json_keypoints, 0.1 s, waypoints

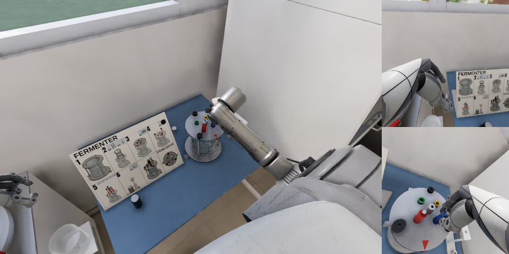R 561 -474 1002, 2 0 -100, 91 -41 2, 12, tips 16 36 134, 25 64 135, 6 64 135, -11 47 60. L 538 203 1123, 12 -56 -82, -98 -21 0, 18, tips 16 -27 122, 18 -75 123, 7 -47 80, -11 -43 71. Base. Head -34 48. Camera 120 -44 1617, 55 -37 -74, -56 -83 0
{"right": {"points": [558.5, -474.0, 1121.8, 546.1, -467.9, 1001.5, 575.1, -480.9, 1002.1], "thumb": [16.2, 35.8, 133.6], "index": [25.3, 63.5, 135.1], "middle": [6.3, 64.0, 134.6], "ring": [-10.7, 46.6, 60.5]}, "left": {"points": [523.7, 269.5, 1221.4, 519.5, 198.9, 1122.6, 556.5, 206.6, 1122.8], "thumb": [15.8, -27.0, 122.4], "index": [17.6, -74.8, 123.3], "middle": [7.0, -47.2, 80.0], "ring": [-10.6, -43.3, 71.2]}, "base": [0.0, 0.0, 0.000], "head": [-0.592, 0.838]}

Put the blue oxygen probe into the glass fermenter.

{"right": {"points": [557.9, -474.2, 1108.9, 551.2, -470.6, 988.7, 569.5, -478.8, 989.1], "thumb": [16.2, 61.9, 123.6], "index": [23.2, 49.0, 129.4], "middle": [5.9, 53.0, 129.6]}, "left": {"points": [523.5, 269.3, 1221.4, 519.2, 198.6, 1122.7, 556.6, 206.4, 1122.8], "thumb": [16.1, -27.1, 122.4], "index": [17.9, -74.6, 123.4], "middle": [7.0, -47.2, 80.1], "ring": [-10.6, -43.9, 71.1]}, "base": [-0.2, -0.2, 0.000], "head": [-0.591, 0.838]}
